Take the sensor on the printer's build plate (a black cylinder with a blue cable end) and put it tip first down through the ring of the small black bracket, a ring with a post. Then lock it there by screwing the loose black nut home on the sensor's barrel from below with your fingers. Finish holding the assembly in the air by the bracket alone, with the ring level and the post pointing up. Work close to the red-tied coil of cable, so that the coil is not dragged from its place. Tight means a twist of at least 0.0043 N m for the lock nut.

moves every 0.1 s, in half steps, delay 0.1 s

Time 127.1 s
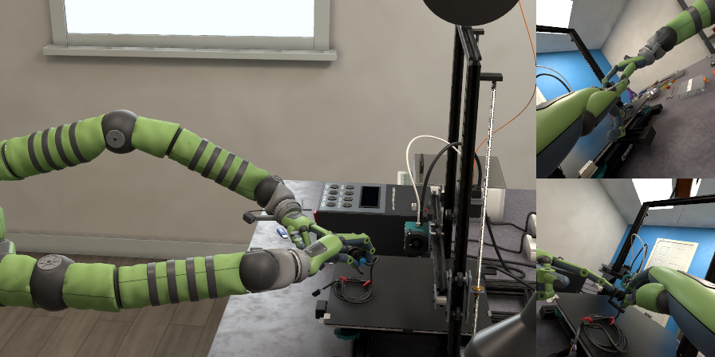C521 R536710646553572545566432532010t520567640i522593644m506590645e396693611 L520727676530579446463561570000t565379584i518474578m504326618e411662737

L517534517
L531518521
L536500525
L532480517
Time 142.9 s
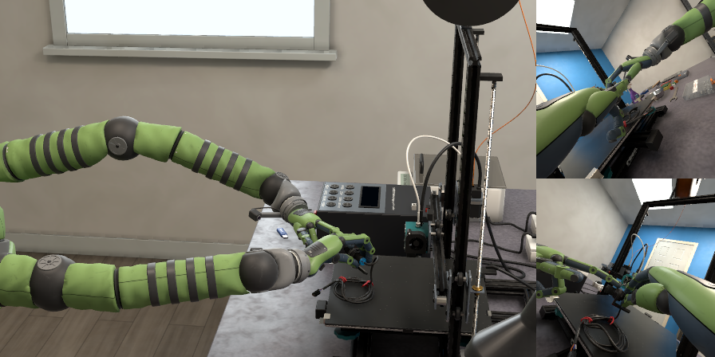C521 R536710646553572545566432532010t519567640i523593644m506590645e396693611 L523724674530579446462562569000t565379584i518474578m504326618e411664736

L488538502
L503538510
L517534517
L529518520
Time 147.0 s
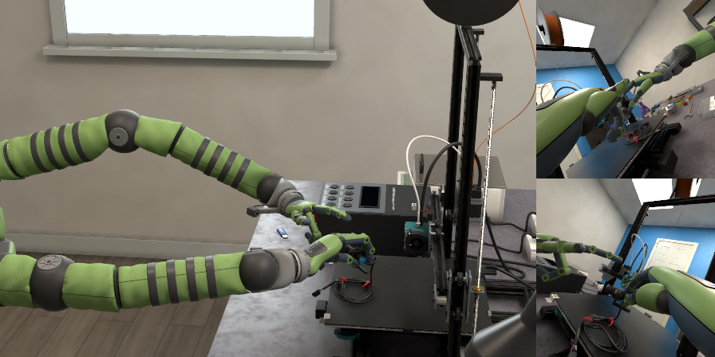C521 R535710646553571546565431531009t520567640i523593644m506590645e396693610 L525711675539559429468581550000t565379584i518474578m504326618e412663743

R483496504508494501500 L501466492458494480500
R483496504508494501500 L499468493458494480500
R484498503507494502500 L500468490458494480500
L501470492462496482500
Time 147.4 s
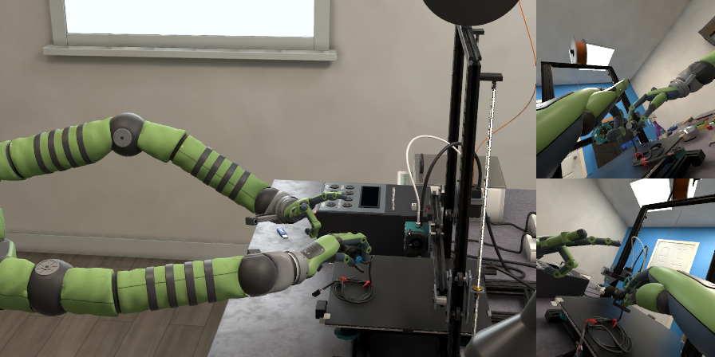C521 R533709647551569551565430531009t520567640i523593644m506590645e395694607 L526705673547536420476593528000t565379584i518474578m504326618e413668746

R491496502503496500500 L501472492466496484500
L501480494473496486500
L499484496480496491500
L497490497488498495500
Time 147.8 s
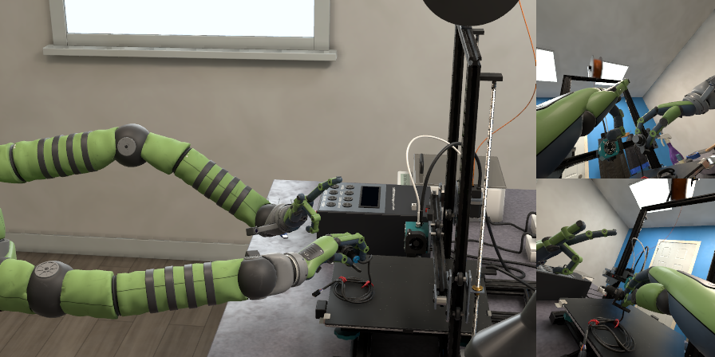C521 R533709647550569553564430531009t520567640i523593644m506590645e395695608 L527700671551519416484598512000t565379584i518474578m504326618e415675746

hold
hold
L498498501
hold
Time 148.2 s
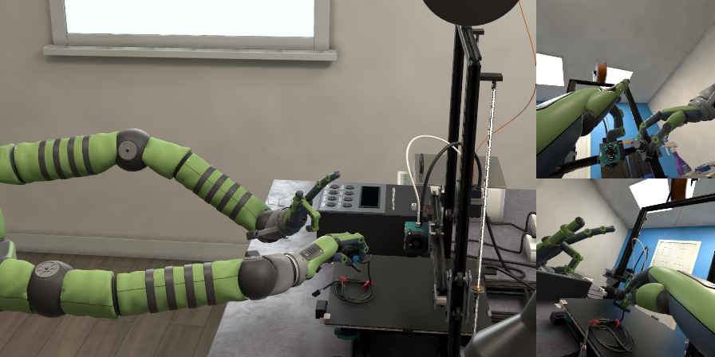C521 R533709647550569553564430531009t520567640i523593644m506590645e395694608 L527700671552516416485598509000t565379584i518474578m504326618e415676745

hold
Lt504503502i500500505m500500501
Lt523524514i500499526m500509509
Lt526561536i503465558m501525519
Lt498596552i504434557m502549523
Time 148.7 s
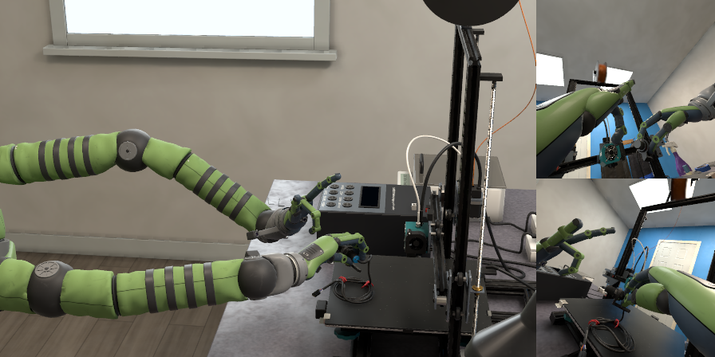C521 R533709647550569553564430531009t520567640i523593644m506590645e395694608 L527700671552516416485598509000t588405601i519469612m504338630e415676745

Lt444612544i503432533m502549515
Lt433585520i501457506m501530505
Lt453546501i501476499m500513500
Lt483520495m500505499
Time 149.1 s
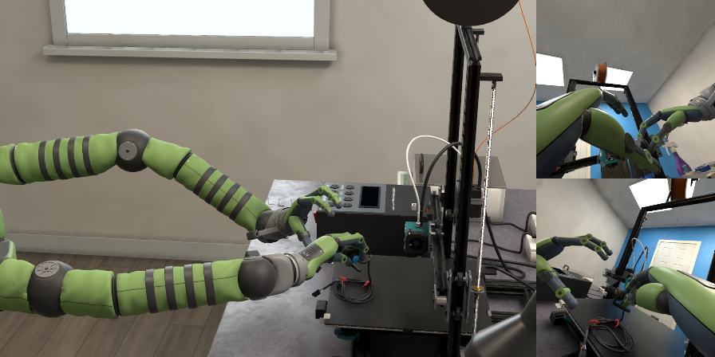C521 R533709647550569553564430531009t520567640i523593644m506590645e395694608 L527700671552516416485598509117t524522643i523393644m506388644e415676745

Lt489508497
hold
Lt493495501i501510501m500516500
Lt493496501i502516503
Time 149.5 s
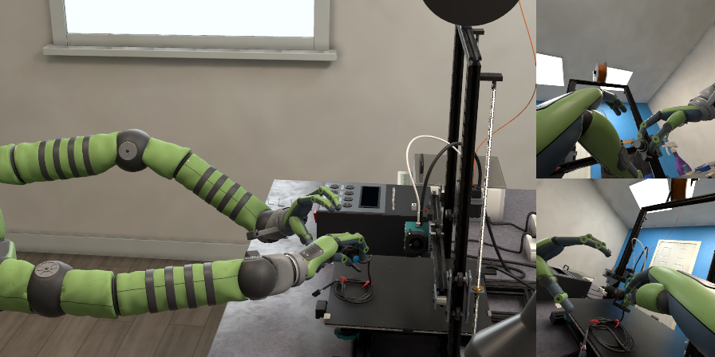C521 R533709647550569553564430531009t520567640i523593644m506590645e395694608 L527700671552516416485598509111t515524642i524396645m506399644e415676745

Lt494496501i503517502m501515500
Lt497496501i501516501m501512501
Li500516500m500511501
Lt500497501i499516499m500511501
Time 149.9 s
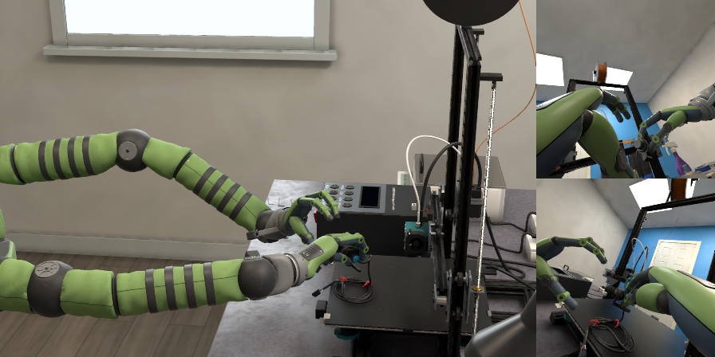C521 R533709647550569553564430531009t520567640i523593644m506590645e395694608 L527700671552516416485598509090t510520643i525416647m507414644e415676745

Lt500497501i498516498m499511500
Lt500497501i498513498m500511500
Lt501494501i499508498m500511499
Lt501493501m500510499
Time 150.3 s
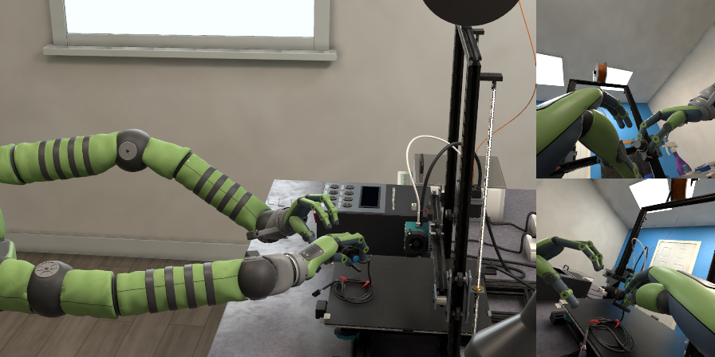C521 R533709647550569553564430531009t520567640i523593644m506590645e395694608 L527700671552516416485598509071t511517644i523434644m507428644e415676745

Lt501493500
Lt501491501
Lt501490501
Lt501489500
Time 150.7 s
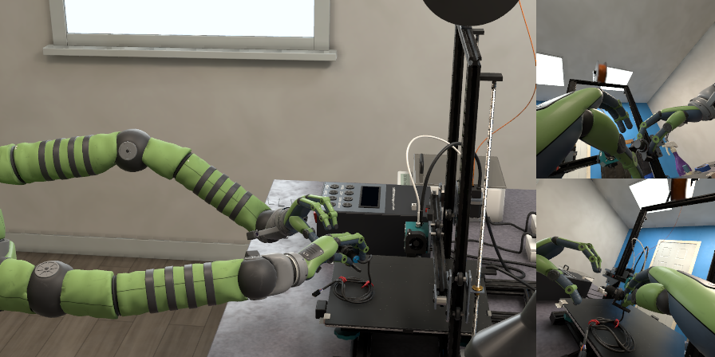C521 R533709647550569553564430531009t520567640i523593644m506590645e395694608 L527700671552516416485598509055t512504645i523435644m506434644e415676745

L499498498t501490500
L504500492499502498500t502487501
L509502482t502485502
L519506469496504498500
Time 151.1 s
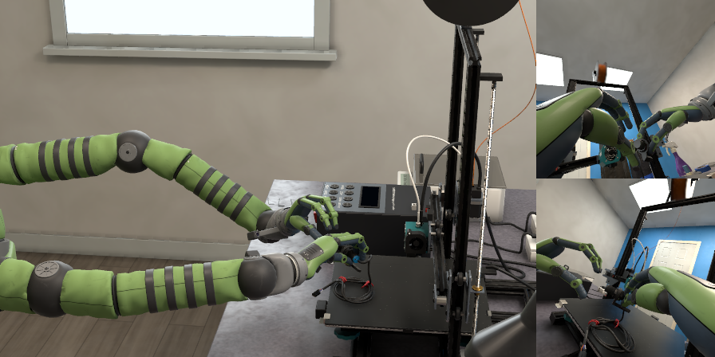C521 R533709647550569553564430531009t520567640i523593644m506590645e395694608 L528700670551515415485598509038t514488646i523435644m506434644e415678744

L523506462496504498500
L522508461
L517504468t500499500
L511502473
